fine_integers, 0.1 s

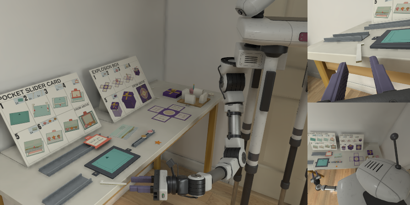R 585 551 804, 99 16 -2, 16 -99 4, 36. Base. Camera 356 1326 1451, 19 -91 -38, -98 -21 1
58453,55143,80434,-21727,-2185,-21309,3617,0,0,0

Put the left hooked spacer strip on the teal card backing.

58382,55185,81514,-23144,-1865,-19427,3617,-2,-3,1
